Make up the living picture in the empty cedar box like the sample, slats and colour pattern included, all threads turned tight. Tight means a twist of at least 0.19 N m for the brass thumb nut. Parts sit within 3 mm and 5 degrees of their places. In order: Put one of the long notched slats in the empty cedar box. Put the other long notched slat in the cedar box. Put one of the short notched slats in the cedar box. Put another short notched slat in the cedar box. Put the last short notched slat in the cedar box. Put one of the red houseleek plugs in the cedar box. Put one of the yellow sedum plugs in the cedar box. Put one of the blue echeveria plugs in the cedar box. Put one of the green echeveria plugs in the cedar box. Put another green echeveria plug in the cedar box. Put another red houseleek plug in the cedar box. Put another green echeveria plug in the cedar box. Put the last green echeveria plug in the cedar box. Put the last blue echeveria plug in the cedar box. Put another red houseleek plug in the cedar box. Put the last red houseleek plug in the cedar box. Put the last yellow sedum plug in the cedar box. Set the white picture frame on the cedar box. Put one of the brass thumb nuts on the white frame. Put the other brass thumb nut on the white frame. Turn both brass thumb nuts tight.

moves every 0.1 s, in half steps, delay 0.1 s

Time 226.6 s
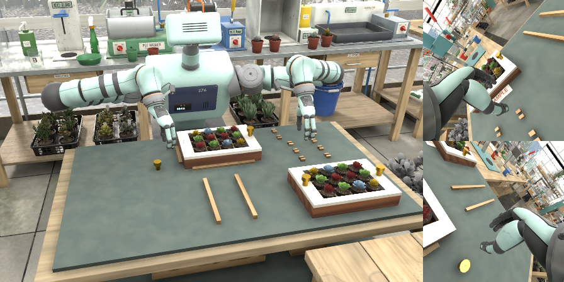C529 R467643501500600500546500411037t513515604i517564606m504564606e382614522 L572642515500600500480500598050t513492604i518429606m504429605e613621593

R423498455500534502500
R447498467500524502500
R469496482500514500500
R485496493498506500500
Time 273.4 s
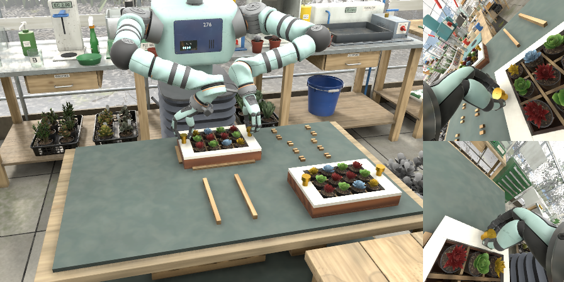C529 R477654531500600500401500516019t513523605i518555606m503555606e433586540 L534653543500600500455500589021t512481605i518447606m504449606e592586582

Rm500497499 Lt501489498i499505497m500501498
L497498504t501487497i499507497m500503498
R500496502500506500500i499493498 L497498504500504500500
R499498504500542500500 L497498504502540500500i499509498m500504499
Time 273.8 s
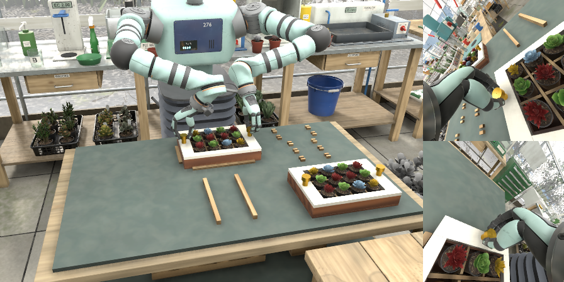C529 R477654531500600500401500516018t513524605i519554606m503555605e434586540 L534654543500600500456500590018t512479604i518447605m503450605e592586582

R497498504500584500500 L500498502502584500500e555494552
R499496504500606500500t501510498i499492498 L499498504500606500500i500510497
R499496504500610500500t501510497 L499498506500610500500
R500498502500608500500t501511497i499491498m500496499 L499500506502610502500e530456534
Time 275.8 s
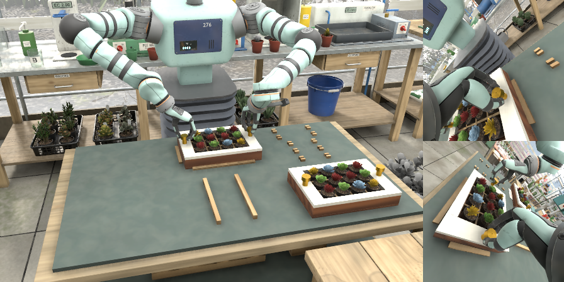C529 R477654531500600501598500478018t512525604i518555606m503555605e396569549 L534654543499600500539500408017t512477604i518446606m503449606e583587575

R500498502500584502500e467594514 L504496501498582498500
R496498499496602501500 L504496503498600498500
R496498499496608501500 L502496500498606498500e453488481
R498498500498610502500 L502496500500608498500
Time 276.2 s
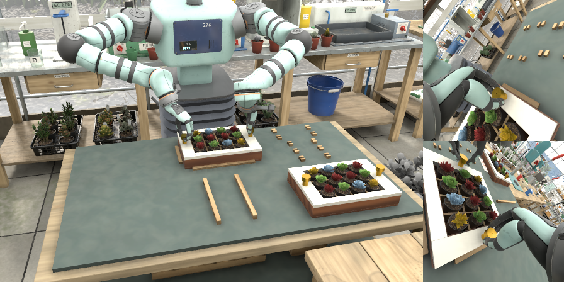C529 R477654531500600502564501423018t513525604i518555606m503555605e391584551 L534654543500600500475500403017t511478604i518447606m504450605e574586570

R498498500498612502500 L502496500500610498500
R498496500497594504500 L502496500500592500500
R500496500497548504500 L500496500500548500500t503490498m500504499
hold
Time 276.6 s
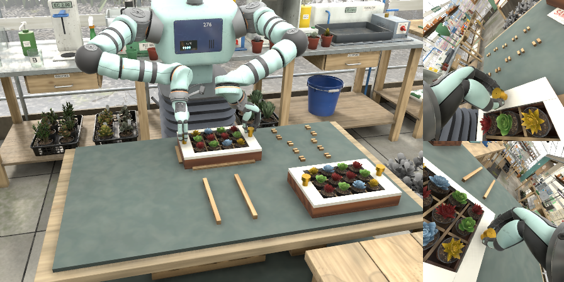C529 R477654531501600500497500400018t513524604i518555606m503554605e404591545 L534654543500600500417500444018t511479604i518447606m504450605e570586569

hold
R498496502500500502500t500509498i499492498m500498500 L500496502498498500500t502491498i499508497
R498496502t500504499i500497499m500499500 Lt501496499i499503499m500502499
Rt500499500i500501500m500501500 Lt500501500i500499500m500499500
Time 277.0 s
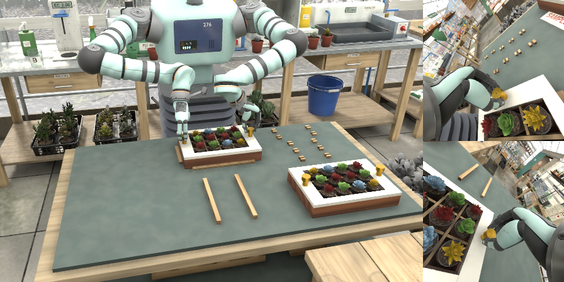C529 R477654531500600500494500400018t513524604i518554606m503554605e407591544 L534654543500600500415500447018t511479604i518447606m503450605e570586569

Lt500501500m500498500
Rt500499500i500502500m500502500 Lt500502500i500498500m500498500
Rt500498500i500502500m500503500 Lt500502500i500498500m500498500
Rt500496500i500505500m500505500 Lt500504500i500495500m500495500
Rt499495500 L500498502t501503500i500494500m500490500
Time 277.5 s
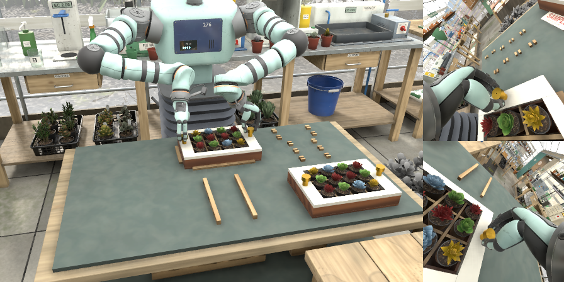C529 R477654531500600500495500400023t513521605i519557606m503556605e406591544 L534654543500600500416500446023t511481604i518445606m503447605e570586569

Rt499497500i499503500m500503500 Lt501501500m500492500
Lm500496500
R500498502500498500500 L500496502500496500500t501499500
R500498502500464500500m501501500e467496510 L502498502500462500500
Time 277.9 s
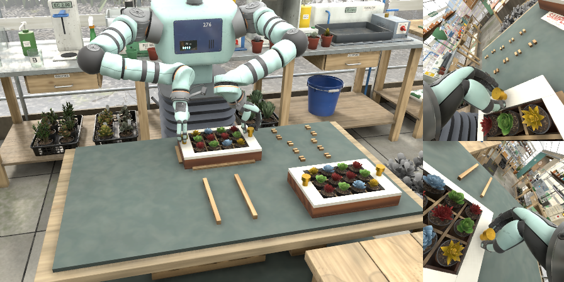C529 R477654531500600500495500400031t513517605i518561606m503560605e406591544 L534654543500600500416500446032t512483604i518439606m503439605e570586569

R500498502500418500500 L501498504500418500500
R499498504500394498500 L499496504500396500500
R499496504500390498500e433466532 L500496502500392500500
R499496504500390500500 L500496502500392500500
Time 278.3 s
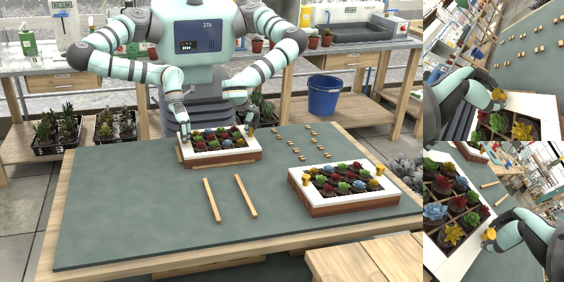C529 R477654531499600501534501406031t513517605i518561606m504561605e395589549 L534654543500600500445500417031t512483604i518439606m503439605e570584569

R501496504500392498500e487434506 L502498502500396502500
R504496503501406496500 L504498503500408502500
R502494498500424498500 L505498503500424500500
R501494496498434500500e516492491 L501498504500434500500
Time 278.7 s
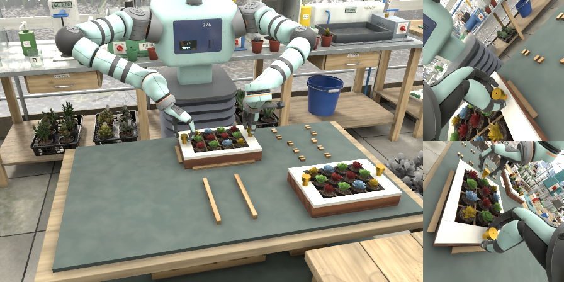C529 R477655532499600501592501460032t512517605i518561606m504561605e391576550 L534654543501600500522500402031t512483604i518439606m503439605e579585573

R500496498498430500500 L499498504498430502500e551512532
R497496504502410500500 L499498504498412500500
R499494504502394498500 L500496502500398500500
R503496505503390496500 L502498502500392502500
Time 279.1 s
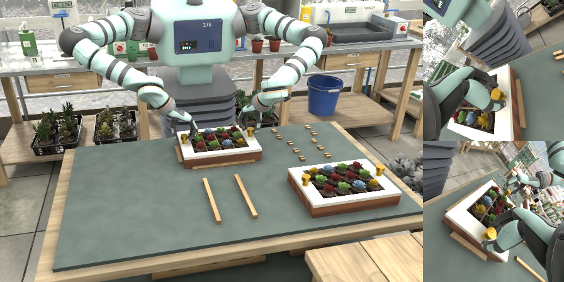C529 R477654531498600499599502514032t512517605i518561606m504561605e394580549 L534654543501600500571499430031t512483604i518439606m503439605e591586581

R503498505500390498500 L502498502498390502500e553474551
R502496502500390500500 L502498502498390500500
R500496502500398502500 L501498504498400500500
R498498502500418502500 L499496504498420502500
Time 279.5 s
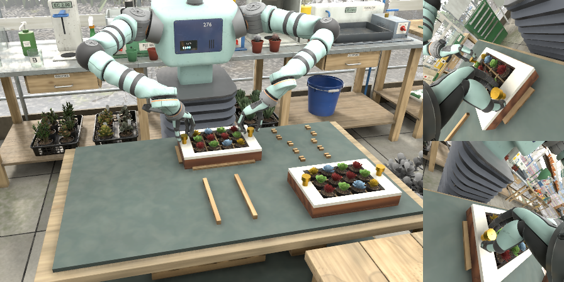C529 R477654531501600501547499588032t512517605i518561606m504561605e408588543 L534654543502600501599498516031t512483604i518439606m503439605e602579592

R498498502498434502500 L495494503500436502500
R498498502498440502500 L493496505502444502500e507500507
R498498502498432502500 L495498505500434500500e524566523
R500498502498414502500 L500498502498412498500e522592523
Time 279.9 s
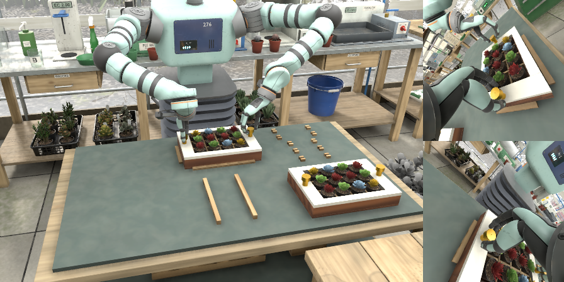C529 R477654531500600501493499600032t512517605i518561606m504561605e421589541 L534654543500600501578499563031t512483604i518439606m503439605e603571593

R502498502500400502500e560486497 L502496498498396500500
R500496502500394500500 L501494496496390499500
R498496502498392500500 L498496498496390499500
R496498501498390500500e518500500 L496496499498388500500
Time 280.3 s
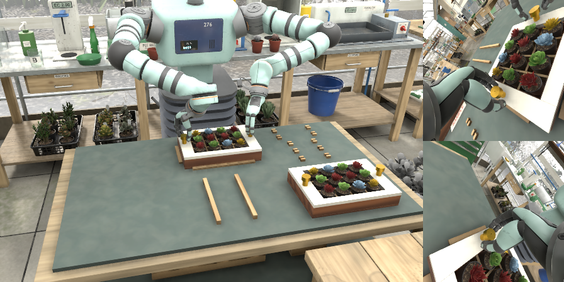C529 R477654531500600501429500570032t512517605i518561606m504561605e432587541 L534654543499600501515499599031t512483604i518439606m503439605e603587594

R498498502498412502500 L496496501498410498500
R500496502500458502500 L496496501499456496500
R500496502500490500500
L502498502500498498500
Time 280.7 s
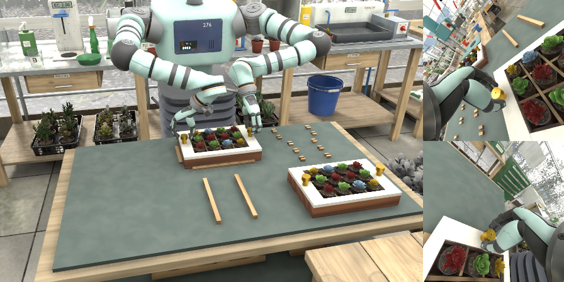C529 R477654531500600500401500516032t512517605i518561606m504561605e434587540 L534654543499600499455500590031t512483604i518439606m503439605e594592584

hold
hold
hold
hold
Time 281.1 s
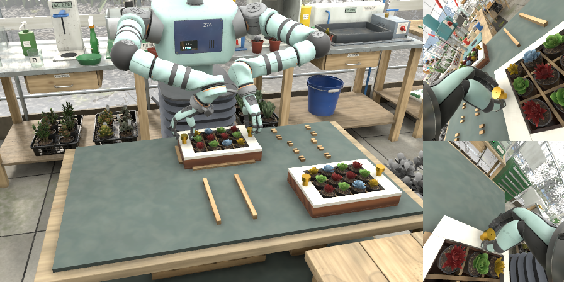C529 R477654531500600500401500516032t512517605i518561606m504561605e433587541 L534654543500600500455500589031t512483604i518439606m503439605e593592584

L495498503
R498498502
hold
hold
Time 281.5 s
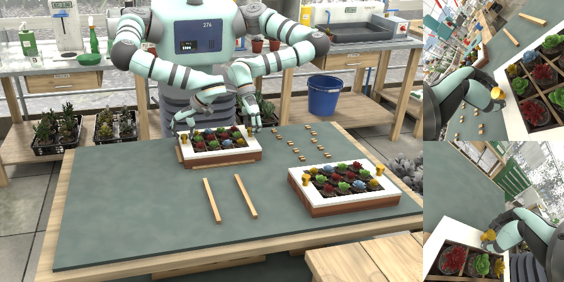C529 R477654531500600500401500516032t512517605i518561606m504561605e433587541 L534654543500600500455500589031t512483604i518439606m503439605e593592583

Rt500503500i500496499m500498500 Lt500498501i500504500m500503500
Rt500506500i500493499m500496500 Lt500495501i500507500m500505500
Ri500494500m500496500 Lt500495500m500505500
Rt500502500i500496500m500496500 Lt500494500i500507500m500505500
Rt500499500i500495500m500496500 Lt500494499i499502499m500505500
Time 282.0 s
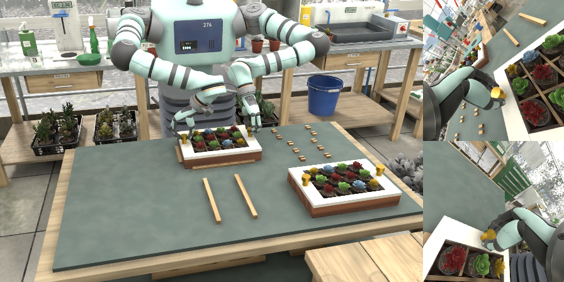C529 R477654531500600500401500516023t512521605i518555605m504558605e433587540 L534654543500600500455500589022t513478605i518443606m503444605e593592583

Ri500499500m500496500 Lt500497500m500506500
Rm500496500 Lt500496499i499507498m501501499
Rm500496501 Lt501492498i500510498m501502498
Rm500495500 Lt501489497i500512498m501504498
Rt501505499i500497499m500500499 Lt501489497i500511497
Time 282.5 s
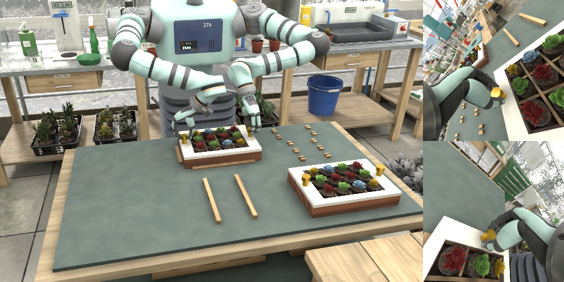C529 R477654531500600500401500516022t512519605i518554606m504553605e433587540 L534654543500600500455500589020t512477605i518444606m503445606e593592583

Rt501510498i500494498m500499498 Li499511497
Rt501513497i500492498m500497498 Lm500504498
R500496502500504500500t501508498i500495499m500497499 L497498504500506500500
R498496502500542500500i499495499 L497498504502542500500
R498496502500586500500 L497498504502584500500e555488552
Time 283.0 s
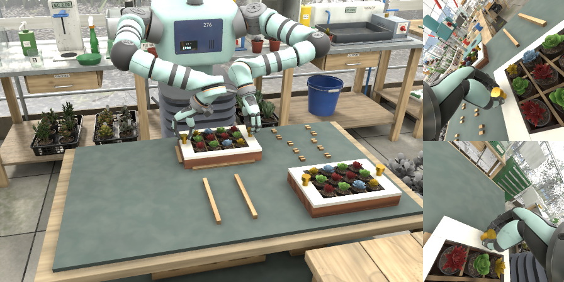C529 R477654531500600500401500517019t512522604i518553605m504553605e433587541 L534654543500600500455500589018t512476605i518445606m504446605e593592584

R499496504500606500500t501508498i499494498 L499498504500606500500
R499496504498610500500t502509498 L499498506500612500500
R498498502500608500500t502510498i500492498 L497500505502610500500
R498496502500604498500t501509498 L496500507502608502500e507436505
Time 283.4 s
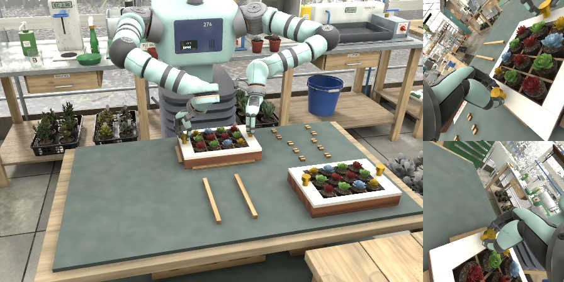C529 R477654531499600500438500579019t512522604i518554605m504553605e431585540 L534654543501600501526499596018t512476605i518445606m503445605e604587595

R498496502500592498500t501510498m500496499 L499498504501594504500e487428483
R498498502500578500500i499492497m500496498 L500496500500578502500
R498496500500570500500t502510498 L500496498498570500500e494508491
R498496502500580500500 L500498500498578500500
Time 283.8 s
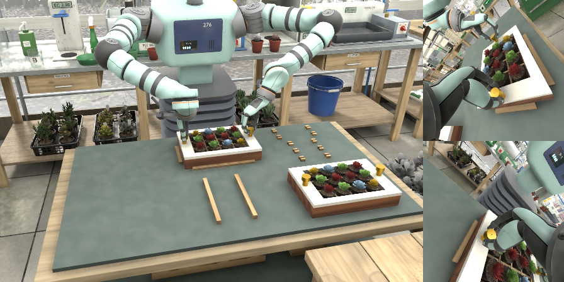C529 R477654531499600500504500600019t512522604i518554606m504553605e420586541 L534654543501600501583499556018t512476604i518446606m503445605e604574594

R498496502498596500500e423492517 L500498502500596502500
R498498502498606500500 L500496502502610502500
R498498502500610498500e421478527 L498496502502612502500
R496496501500610498500 L498496502500612500500
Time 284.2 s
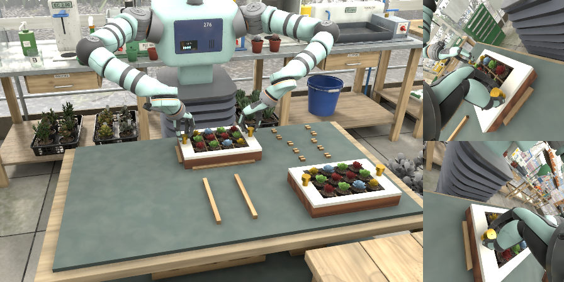C529 R477654531499600500567501574019t512522604i518554605m503553605e404584544 L534654543501600500600499490018t513476605i518446606m503446605e600585590

R496498499498610500500 L498496502500612500500
R496498501498592500500e488432510 L498496502500594500500
R498496502498564498500 L498496502500566498500
R498496502498548498500e525440497 L500496502498550498500
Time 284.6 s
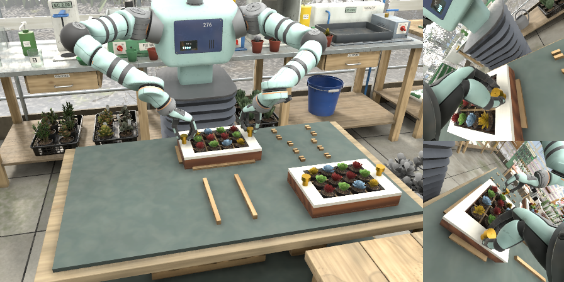C529 R477654531499600500599501512019t513523604i518554605m503553605e395573548 L534654543499600500569501427018t514477605i518447606m503446605e588589579

R499496506500544500500 L500496502498546498500
R498498508502542500500e478530506 L500496502500546498500
R498498508500558500500e455576513 L500496502500560498500
R497498505500586502500 L500496502498586498500
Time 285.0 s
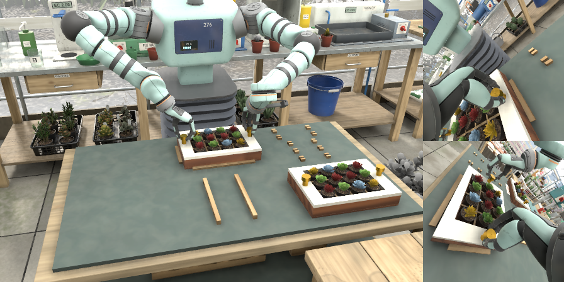C529 R477654531500600501595501470019t512522604i518554605m503553605e395568549 L534654543499600500532501405018t514477605i518447606m503446605e581589574

R498498502498604500500 L500496502498602500500t498488496i500508497m500503499e448488475
R500498502496610499500 L500496502498608500500
R500496502498610500500 L500496502498610498500
R500496502500610500500e582524467 L500496502498612498500e481498492
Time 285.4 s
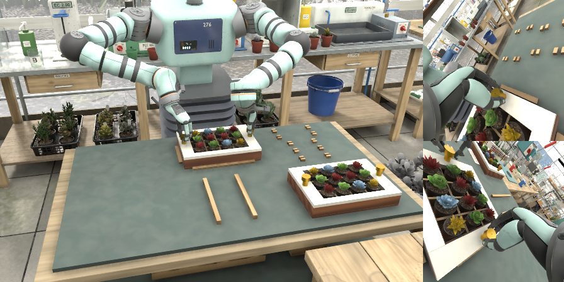C529 R477654531500600501552501414019t512522604i518554605m503553605e395583548 L534654543499600500462500408018t514477604i519447605m503446605e572587570

R499496504498586502500 L500496502498586498500e491492496
R499496504497540504500m500498500 L500496502498542498500
R499496504
Rt501507498i500494499m500499500
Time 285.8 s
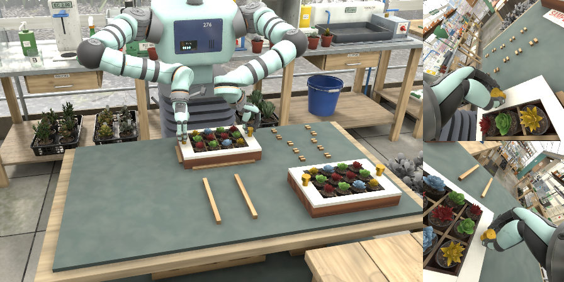C529 R477654530501600500495500400019t512522605i518553605m503553605e407586543 L534654543500600500416500445018t513477604i519447605m503446605e569586569

L499496504500500500500
Rt501504499i500497499 Lt499494499i499504499m500501500
Rt500501500i500500499m500499500 Lt500501500i500501500m500501500
Rt500499500i499501499m500501500 Li500499500m500499500
Rt500499500i499501500m500502500 Lt500501500i500498500m500498500
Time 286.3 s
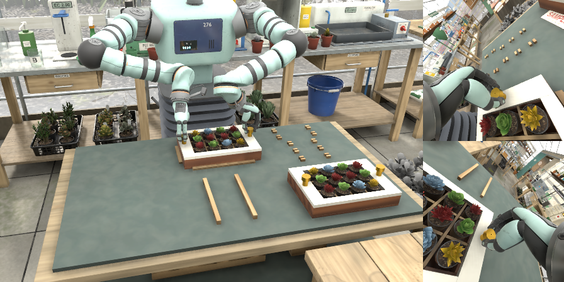C529 R477654530500600500495500400021t512521605i518555605m503553605e408586543 L534654543500600500416500446020t514478605i519446606m503446605e569586569

Rt500498500i500502500m500503500 L500496502t500502500i500498500m500497500
Rt500497500i500502500m500503500 Lt500502500i500497500m500497500
Rt500497500i500505500m500506500 Lt499504500i500494500m500495500
Lt499503500i499495500
